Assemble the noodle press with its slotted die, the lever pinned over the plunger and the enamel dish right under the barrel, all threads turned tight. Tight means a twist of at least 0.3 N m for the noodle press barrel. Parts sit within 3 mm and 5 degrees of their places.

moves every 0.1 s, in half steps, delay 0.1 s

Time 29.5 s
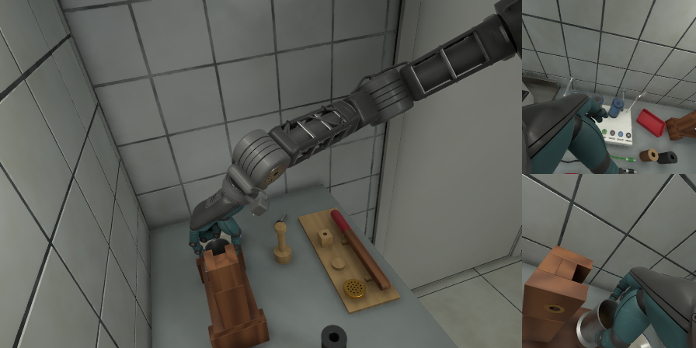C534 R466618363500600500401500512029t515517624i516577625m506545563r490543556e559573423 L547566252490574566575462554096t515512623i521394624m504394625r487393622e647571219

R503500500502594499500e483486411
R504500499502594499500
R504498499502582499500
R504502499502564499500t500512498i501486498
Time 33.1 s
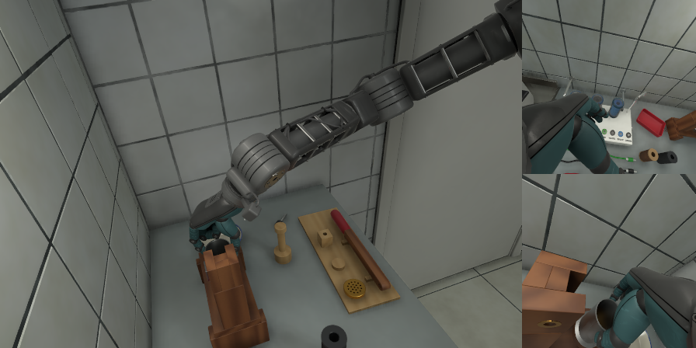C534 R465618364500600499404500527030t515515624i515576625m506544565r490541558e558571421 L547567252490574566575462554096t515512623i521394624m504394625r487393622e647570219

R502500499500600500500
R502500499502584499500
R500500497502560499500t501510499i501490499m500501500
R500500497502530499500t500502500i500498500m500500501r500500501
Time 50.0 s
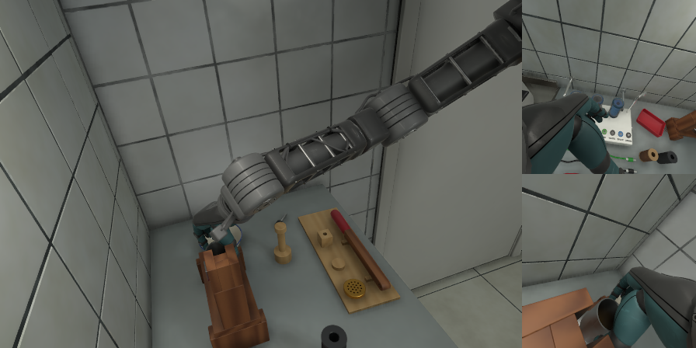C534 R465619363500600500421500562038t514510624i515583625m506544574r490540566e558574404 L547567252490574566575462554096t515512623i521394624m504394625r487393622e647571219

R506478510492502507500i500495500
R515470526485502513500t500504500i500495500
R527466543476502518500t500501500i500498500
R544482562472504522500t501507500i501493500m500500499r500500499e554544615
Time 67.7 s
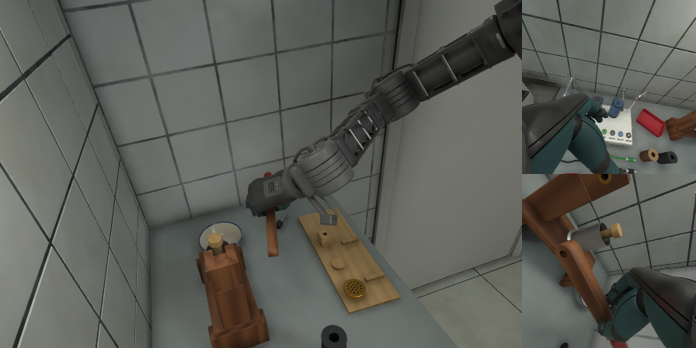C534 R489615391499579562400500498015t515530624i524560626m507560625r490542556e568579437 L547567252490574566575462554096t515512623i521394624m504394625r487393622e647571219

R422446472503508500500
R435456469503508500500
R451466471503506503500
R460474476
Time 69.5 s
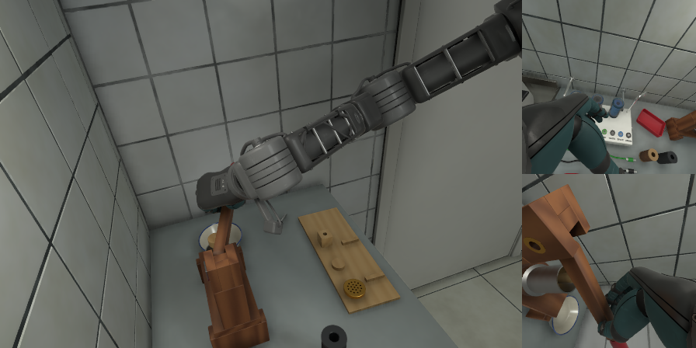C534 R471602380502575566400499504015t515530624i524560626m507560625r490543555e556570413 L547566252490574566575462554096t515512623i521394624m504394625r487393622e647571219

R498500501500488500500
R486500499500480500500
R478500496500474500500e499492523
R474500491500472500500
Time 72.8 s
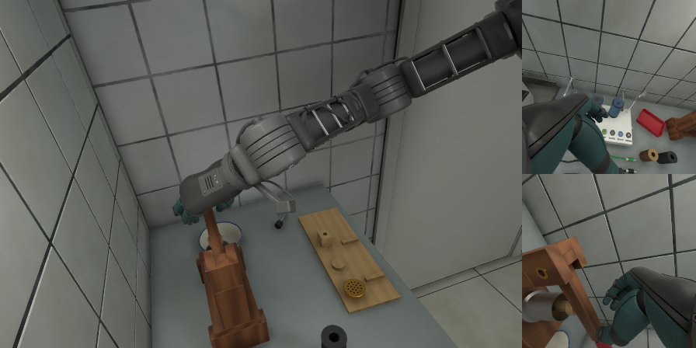C534 R464595368479578559405499467034t516522625i524572626m507571626r490540566e555568416 L547567252490574566575462554096t515512623i521394624m504394625r487393622e647571219

hold
hold
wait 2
Rt499496501i499505501m499496498
Rt499486502i497516502m498483486
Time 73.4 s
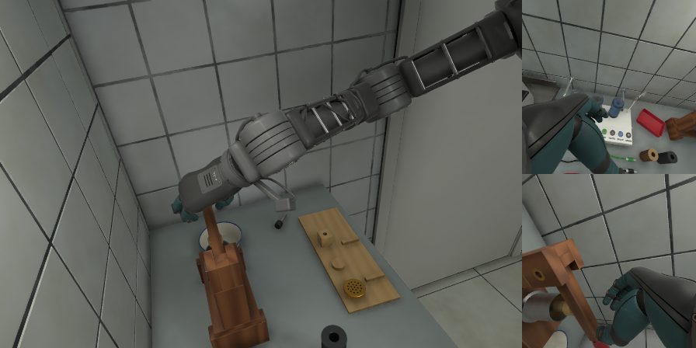C534 R464595368479578559405499468034t516522625i524572626m507571626r490540566e554567416 L547567252490574566575462554096t515512623i521394624m504394625r487393622e647571219

Rt499474500i494526500m499473467
Rt500471498i493527497m500478458
Rt501478497i494518496m501491468
Rm501500482
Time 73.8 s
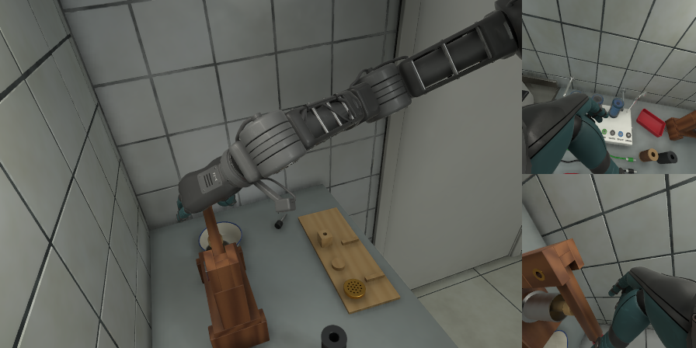C534 R464595368479578559405499468062t515495625i518601626m506544587r490540566e554567416 L547567252490574566575462554096t515512623i521394624m504394625r487393622e647571219

Rt500496499m501500492
hold
Rm500499498
R501500502t500510501i500495501
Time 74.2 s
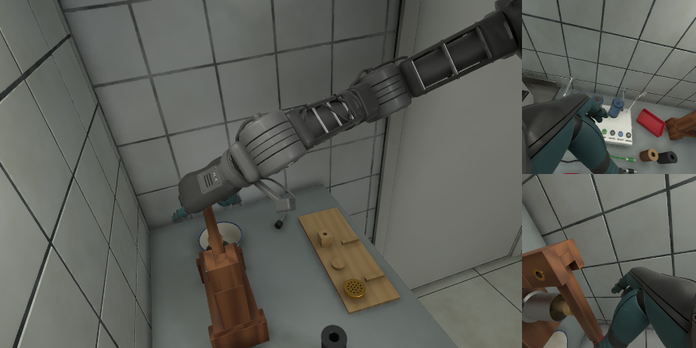C534 R464595368479578559405499468072t515488623i515605624m507544575r490540566e554567416 L547567252490574566575462554096t515512623i521394624m504394625r487393622e647571219

R508498509500502500500t500511501i499489501
R514496519500506500500t500513501i500487501
R526496536497510500500t500512500i500487500
R535498549497514500500t500513500i500487500
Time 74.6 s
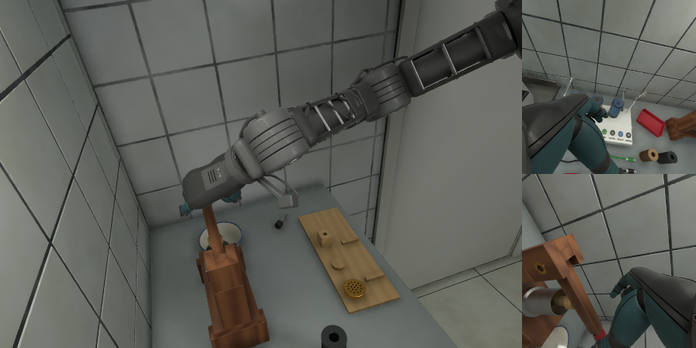C534 R466594371481578560405499470053t515500624i515593625m506544575r490540566e555568418 L547567252490574566575462554096t515512623i521394624m504394625r487393622e647571219

R543506558497518500500t500513500i500487500e517508552
R543516558497520500500t500513500i500487500
R539532556497522500500t500511500i500488500
R535542555497522500500t500509500i500495500
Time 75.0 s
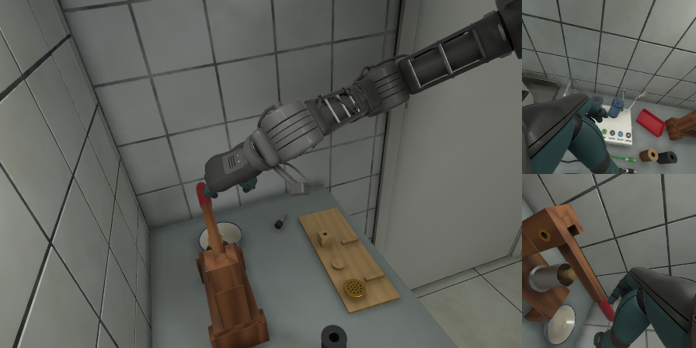C534 R475596382488579559402498483029t515516624i515577625m506544575r490540566e558570428 L547566252490574566575462554096t515512623i521394624m504394625r487393622e647571219

R528552550497522500500t500501500i500495500
R523558547497522500500t500502500
R520564544497522500500
R517566541497520500500t501508499i501492499m500500498r500500499
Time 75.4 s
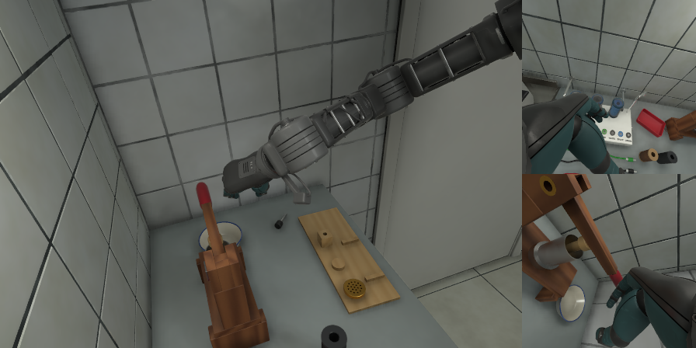C534 R481608393498581559400498499021t515521624i515571625m506544575r490540566e564574434 L547567252490574566575462554096t515512623i521394624m504394625r487393622e647571219

R514566541497520500500t500503500i500497500m500500499r500500501
R514566541497520500500t500501500i500501500m500500501
R514566541497520500500t499498500m500500501r500500501
R514568541497520500500i499503500e514512507
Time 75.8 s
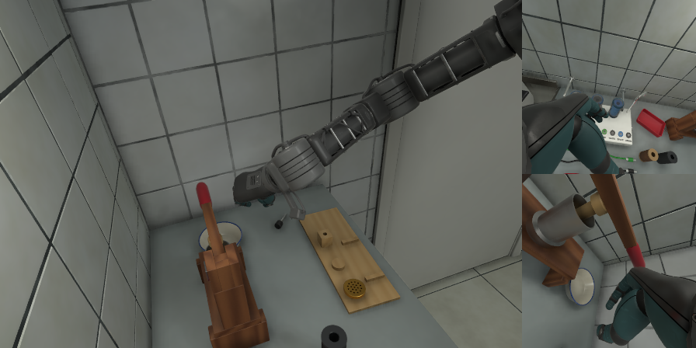C534 R484622401506582557401498513016t515525624i516568625m506544574r490540566e568579436 L547567252490574566575462554096t515512623i521394624m504394625r487393622e647571219

R516566542497520500500
R517564544497520500500
R519564542497520500500
R520564541497520500500
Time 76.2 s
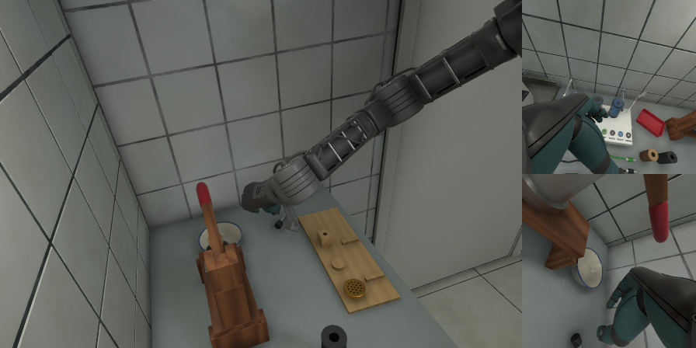C534 R488636410515583553404499528018t515524624i515570625m506544574r490540566e571582438 L547567252490574566575462554096t515512623i521394624m504394625r487393622e647571219

R519556537497518500500
R518548532497514500500
R514538525498512501500
R512530519500508500500
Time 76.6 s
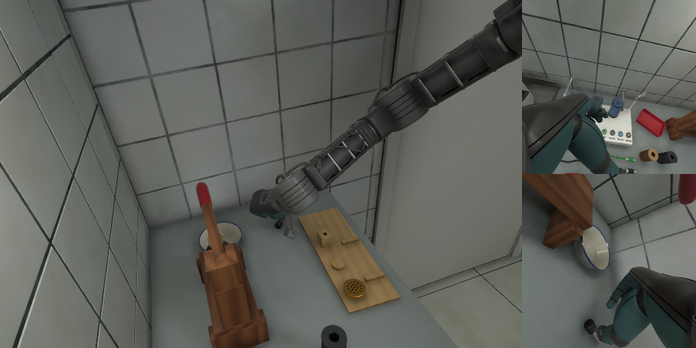C534 R492647418521584550408500539018t515524624i515570625m506544574r490540566e575585438 L547567252490574566575462554096t515512623i521394624m504394625r487393622e647571219

R508518512500504500500
R504510507500502500500
R503504503500502500500
R500502500
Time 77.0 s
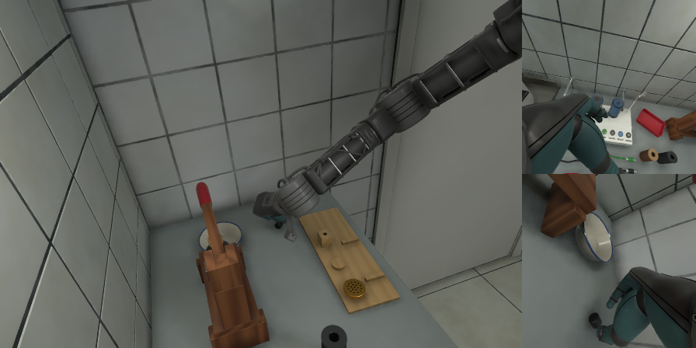C534 R493651420523584549409500543018t515524624i515570625m506544574r490540566e576586438 L547567252490574566575462554096t515512623i521394624m504394625r487393622e647571219

hold
hold
R503514503498498501500
R505530506498496501500
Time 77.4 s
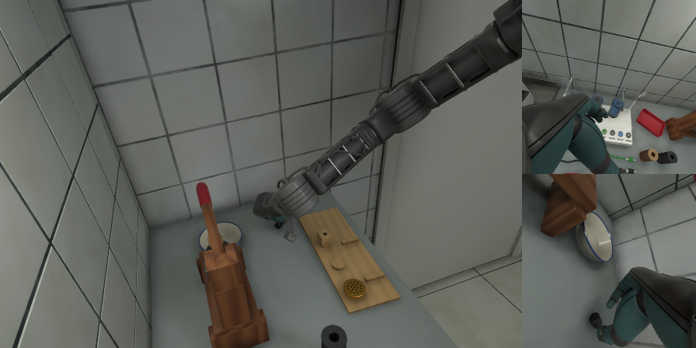C534 R493651420523584549410500543018t515524624i515570625m506544574r490540566e576586438 L547567252490574566575462554096t515512623i521394624m504394625r487393622e647571219

R506532510
R504524507t500505500i500496500
R501514504498500501500
R501510502496500501500i500496500
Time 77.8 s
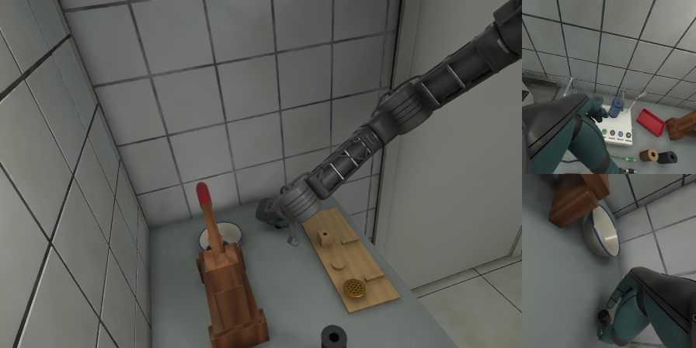C534 R494657422522585548409500541015t515526624i515569625m506544574r490540566e577587438 L547566252490574566575462554096t515512623i521394624m504394625r487393622e647571219

R501504502498500501500t500504500i500495500
R500500500502500499500
Rt500503500i500495500
Rt500503500i500495500
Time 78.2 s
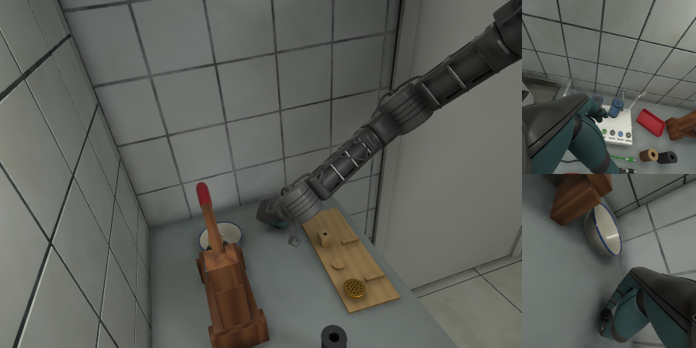C534 R494658422522585548409500541008t515530624i515564625m506544574r490540566e578588438 L547567252490574566575462554096t515512623i521394624m504394625r487393622e647571219

Rt500501500i500499500
Rt501505498i501494498m500500499r500500499
Rt501512496i502488496m500500497r500500497
R500494500t502517494i503484494
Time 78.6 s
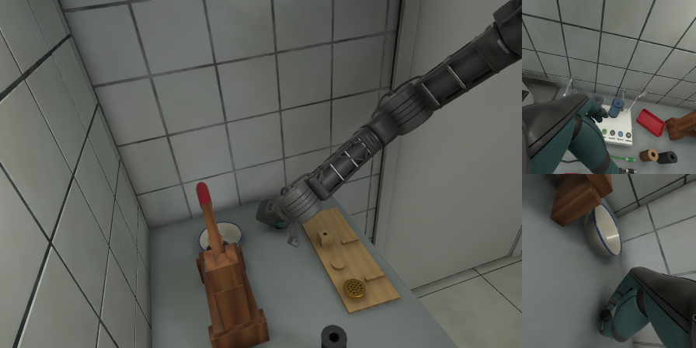C534 R494657422522585548409500541007t515531624i515561625m506544574r490540566e578587438 L547567252490574566575462554096t515512623i521394624m504394625r487393622e647571219

R500486500500498500500t501516495m500500497r500500497
R500474494502492499500m500500497r500500497
R501466489502484499500m500500497r500500497
R501462477503476500500m500500497r500500497e500484527
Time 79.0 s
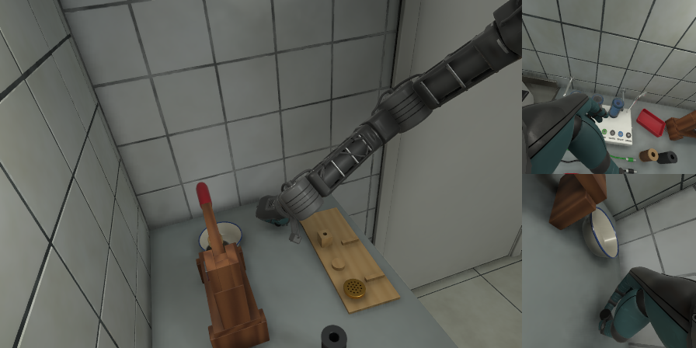C534 R494654421520585549407500538005t515532624i516560625m506544570r490540562e578587440 L547567252490574566575462554096t515512623i521394624m504394625r487393622e647571219

R500464470504468499500
R500466460506464498500m500500497r500501497
R501468456506462498500
R502470453506462498500
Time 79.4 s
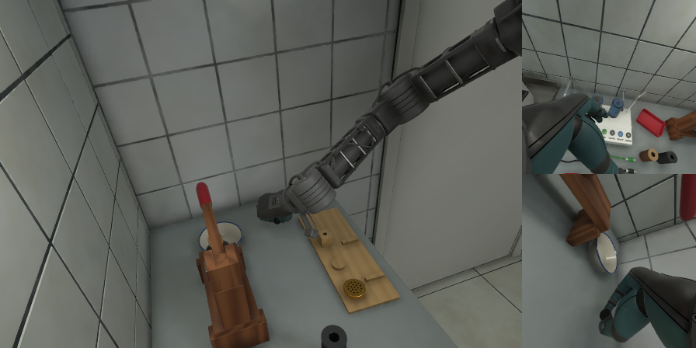C534 R494646414509583556401500515006t515532624i516560625m507544567r490541558e578584445 L547567252490574566575462554096t515512623i521394624m504394625r487393622e647571219

R502470453505462496500t502516495m500500497r500501498
R500470452505464496500
R500472452506464498500
R502472451504462499500
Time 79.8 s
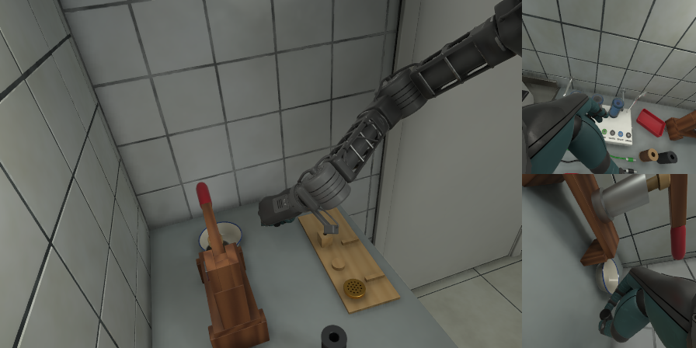C534 R494640404495580559401502488005t515532624i516560625m507544564r490542556e578581447 L547567252490574566575462554096t515512623i521394624m504394625r487393622e647571219

R502472451504462499500
R503472452506462498500
R503472452506462498500
R502472453506462498500e489480509
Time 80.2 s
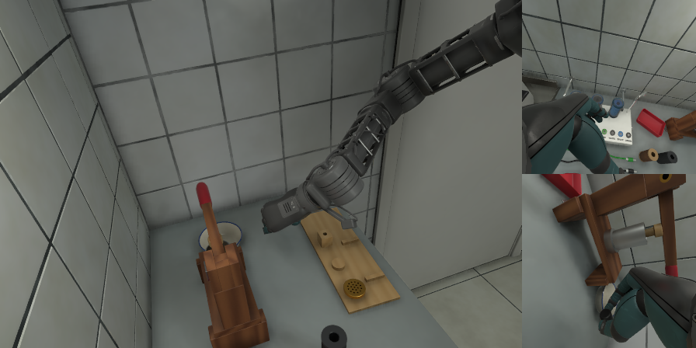C534 R494634394479578559408505461005t516532624i516560625m507544563r490542556e577579449 L547567252490574566575462554096t515512623i521394624m504394625r487393622e647571219

R502472453505464496500
R503472455505464496500
R503472455504462499500
R503472455504462499500
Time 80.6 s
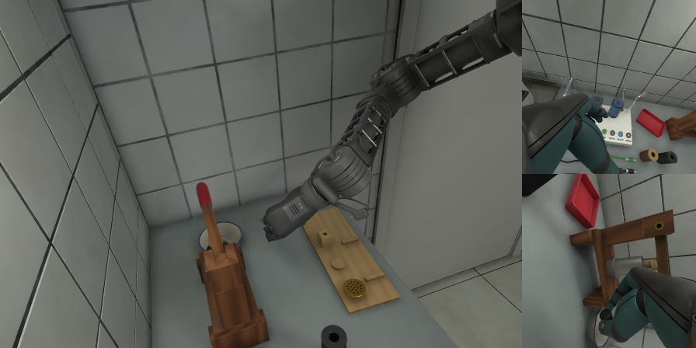C534 R494628384465576554422509438005t516532624i516560625m507544563r490542556e575576450 L547566252490574566575462554096t515512623i521394624m504394625r487393622e647571219

R501472456506462498500
R503472458505462496500
R502472460505462496500
R504472462506462498500
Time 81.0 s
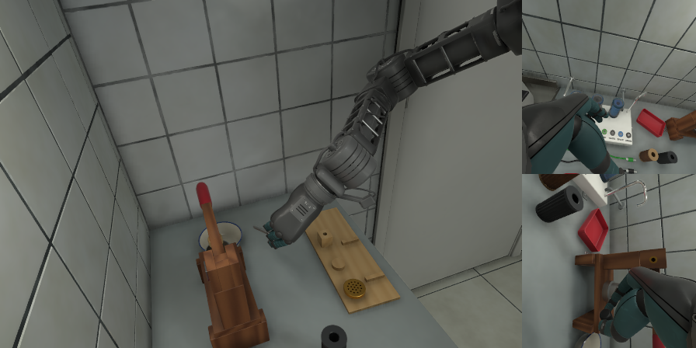C534 R494622374452575546442512419005t516532624i516560625m507544563r490542556e573573451 L547567252490574566575462554096t515512623i521394624m504394625r487393622e647571219

R502472460504462499500
R502474463504464499500
R501474465506464498500
R502474466505462496500
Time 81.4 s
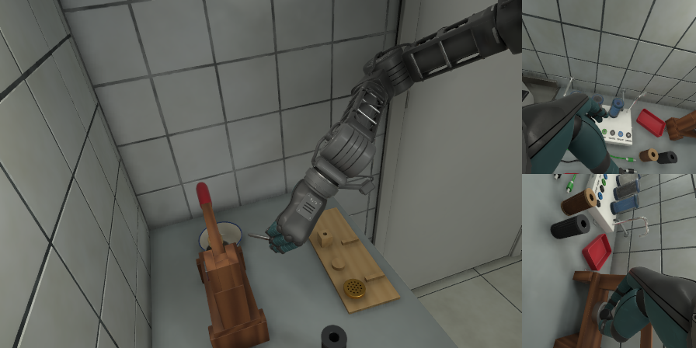C534 R495616366442574534466517407005t516532624i516560625m507544563r490542556e570569451 L547567252490574566575462554096t515512623i521394624m504394625r487393622e647571219

R501474467505462496500
R502476469506462498500
R502476469506462498500
R503478470506462498500
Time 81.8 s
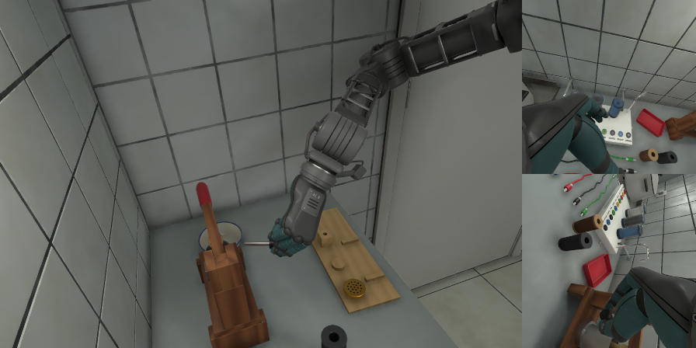C534 R495611359436574521493521403005t516532624i516560625m507544563r490542556e567565451 L547567252490574566575462554096t515512623i521394624m504394625r487393622e647571219

R500478473503464497500
R500480476503468497500
R500484479504472499500e485480492
R500488484504476499500
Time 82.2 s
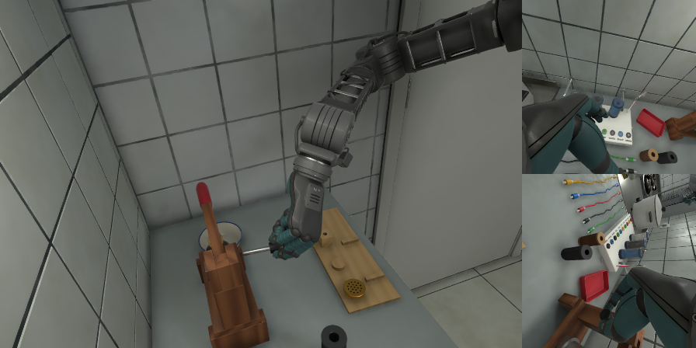C534 R495607352434575506518524405005t516532624i516560625m507544563r490542556e564561449 L547567252490574566575462554096t515512623i521394624m504394625r487393622e647571219

R501490489503482497500
R502494493502488499500
hold
R499500498500498500500
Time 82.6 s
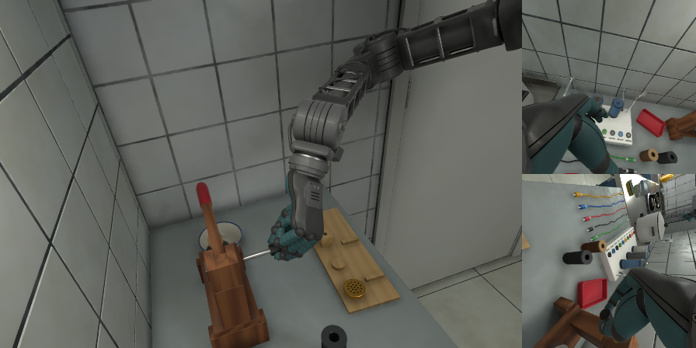C534 R495605350434575500529526408005t516532624i516560625m507544563r490542556e562558448 L547567252490574566575462554096t515512623i521394624m504394625r487393622e647570219

hold
hold
hold
R499502498500500503500
R496502498498500504500
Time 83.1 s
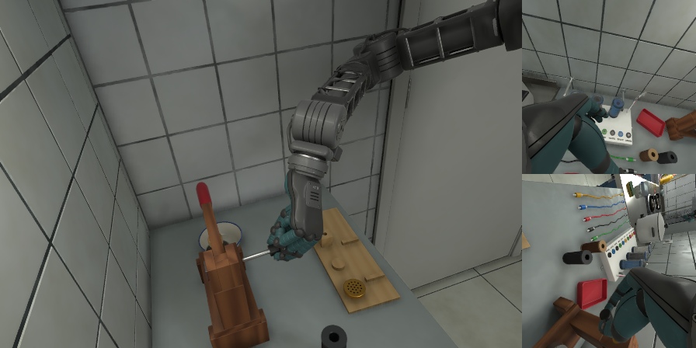C534 R495605350434575500530526408005t516532624i516560625m507544563r490542556e562558448 L547567252490574566575462554096t515512623i521394624m504394625r487393622e647570219

R490504495498500504500
R485502495498500504500
R481500493498500504500
R478500493
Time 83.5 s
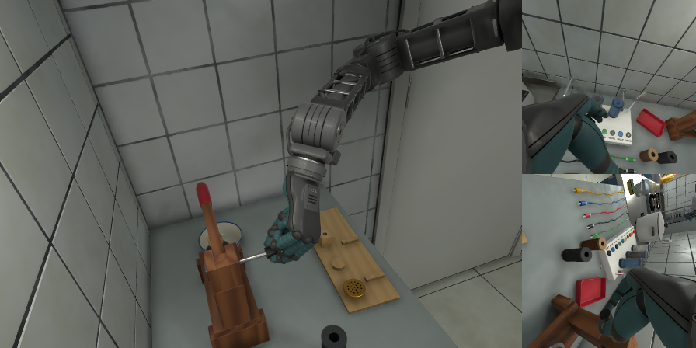C534 R493606349432573499529526408005t516532624i516560625m507544563r490542556e562559447 L547567252490574566575462554096t515512623i521394624m504394625r487393622e647570219

R476498494
R473496494
R473494494
R479496497
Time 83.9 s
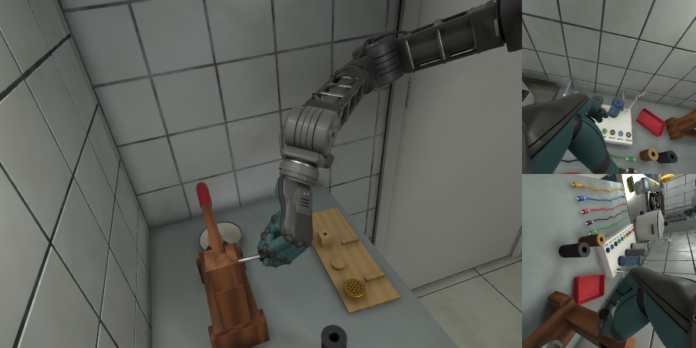C534 R490606348432573499529525408005t518532624i516560625m507544563r490542556e560559444 L547567252490574566575462554096t515512623i521394624m504394625r487393622e647570219

hold
R489498499
hold
hold
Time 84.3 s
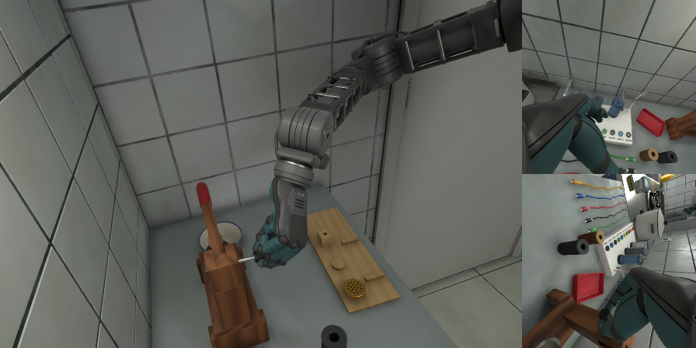C534 R488606347432573499529525408006t518532624i516560625m507544563r490542556e560560443 L547567252490574566575462554096t515512623i521394624m504394625r487393622e647570219

R489496499
R486494499
R480494496
R475494496
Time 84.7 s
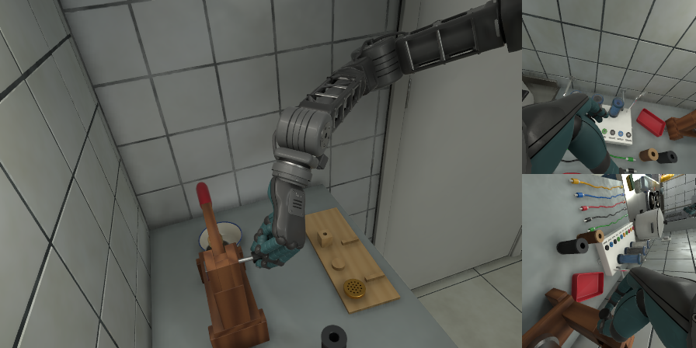C534 R487606347432573499529525408005t518532624i516560625m507544563r490542556e560559443 L547567252490574566575462554096t515512623i521394624m504394625r487393622e647570219

R471494494
R469494495
R471494494
R472496495t498516495m500501499r499501500
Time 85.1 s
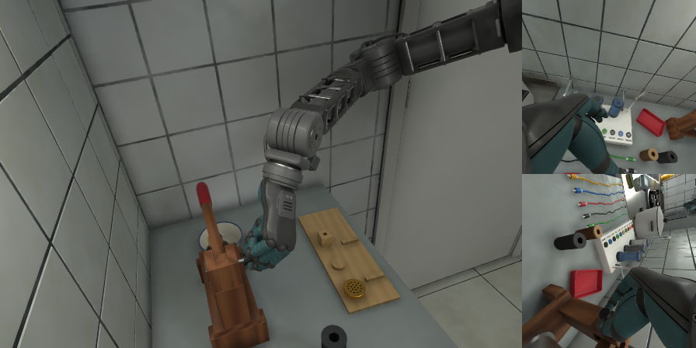C534 R483605346432573499529525408005t518532624i516560625m507544563r490542556e558559440 L547567252490574566575462554096t515512623i521394624m504394625r487393622e647570219

R475496496
R480496496
R483494499
hold
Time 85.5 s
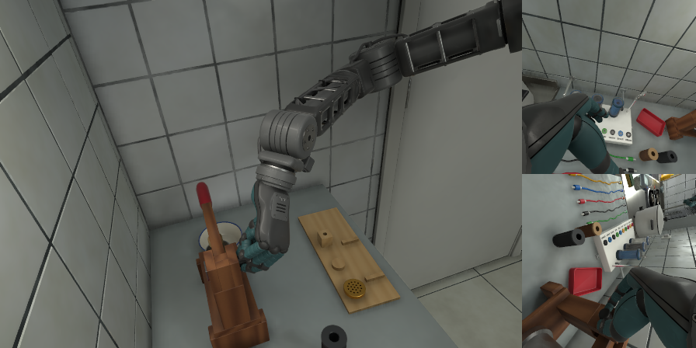C534 R481605345432573499529526408006t518531624i517560624m507545562r489543556e557560438 L547567252490574566575462554096t515512623i521394624m504394625r487393622e647570219

hold
R489496499
R494498500
R500500500t496516495
R504500502t498512496i501490497
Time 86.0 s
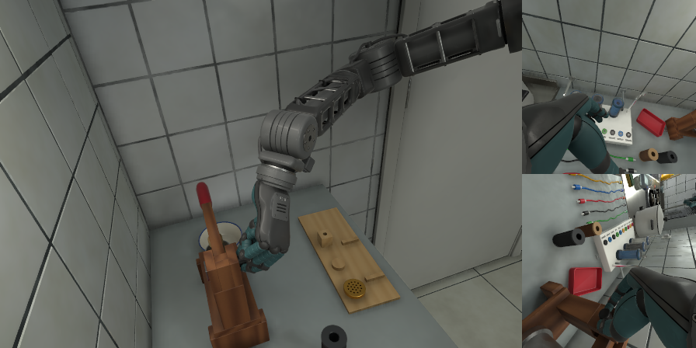C534 R481605345432573499529526408006t518531624i517560625m507545562r489543556e557560438 L547567252490574566575462554096t515512623i521394624m504394625r487393622e647571219

R504500502t500504499i501496499
Rt502499500i500501500
Rt502497500i500503500
Rt501495500i500504500
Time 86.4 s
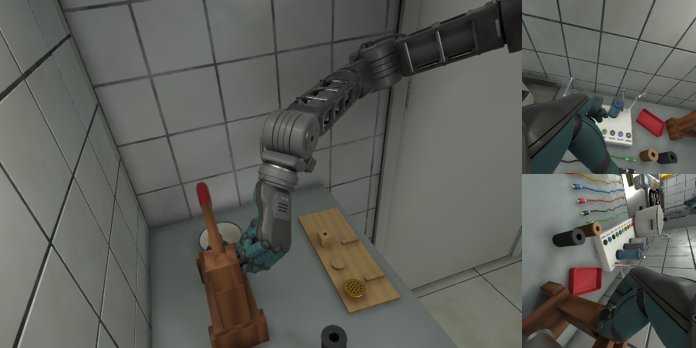C534 R481605345431572499529525408008t517530624i516562625m507545562r489543556e558560439 L547566252490574566575462554096t515512623i521394624m504394625r487393622e647570219

hold
Ri500503500m500499502r500499502
Rt498498500i499503500m500499507r500499505
Ri499503500m500499509
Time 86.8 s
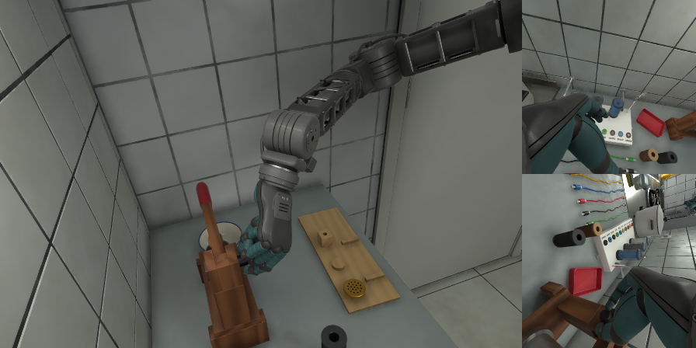C534 R482605345431573499529525408014t517526624i516566625m507544563r489543557e558560439 L547567252490574566575462554096t515512623i521394624m504394625r487393622e647570219

Ri499503500m500499507r501499505
Rm500500505r501499505
hold
Rr500499503
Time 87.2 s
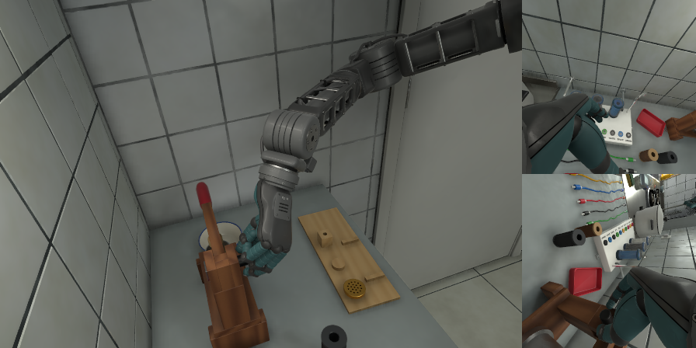C534 R482605345431573499529525408016t516525624i515569625m507543572r490541564e558560439 L547567252490574566575462554096t515512623i521394624m504394625r487393622e647570219

R503500500t499504500i499497500m499500502
R512500505497504500500i500497500
R523502511492508499500i500496500
R531508520483514499500t500503499m500500499
R534514526476518497500t500500501m500501500
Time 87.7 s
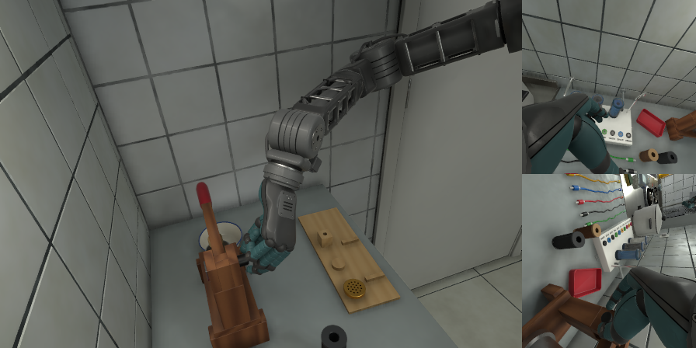C534 R484606346431573499526523406012t515528624i515567625m506543574r490540566e559560442 L547566252490574566575462554096t515512623i521394624m504394625r487393622e647570219

R526522530472522495500t500503499i500497499
R512526532472524495500t500498500i500501500m500500501
R499530533470524497500t500499500i500500501
R489532533470524497500
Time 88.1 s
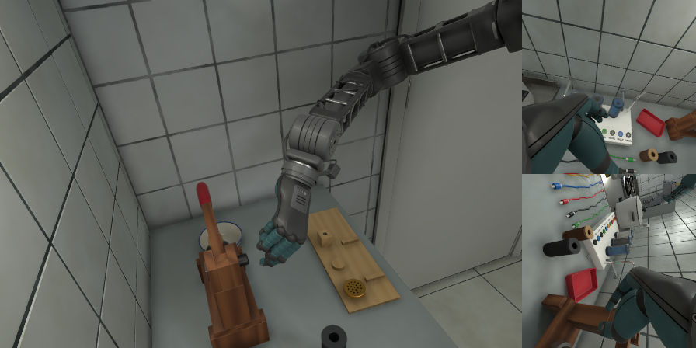C534 R489610352433574496511504401009t515530624i515565625m506544574r490540566e567564451 L547567252490574566575462554096t515512623i521394624m504394625r487393622e647570219

R485536537470526497500
R481536538470526497500
R480536541470524497500
R477536544472524498500
